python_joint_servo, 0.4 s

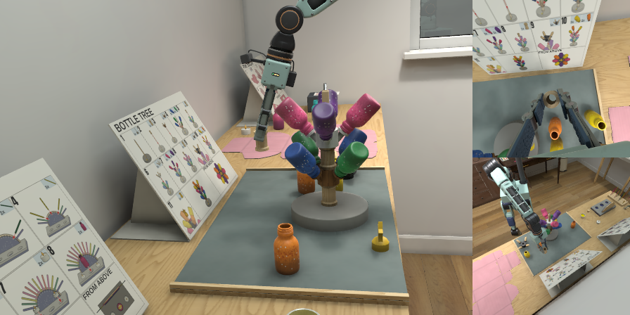R joints 3 52 29 75 -26 42 1, 689 189 173, 27 15 -95, 49 -87 -1, 32. Torso joints 413. Base. Camera 59 1218 458, 55 -79 -28, -83 -55 -8
arm.servo_j([0.057, 0.899, 0.513, 1.316, -0.462, 0.729, 0.020])
arm.gripper.move(0.032)
torso.move(0.413)
base.move(0.000, 0.000, 0.000)

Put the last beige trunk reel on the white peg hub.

arm.servo_j([-0.096, 0.624, 0.425, 1.520, -0.435, 0.801, 0.491])
arm.gripper.move(0.026)
torso.move(0.414)
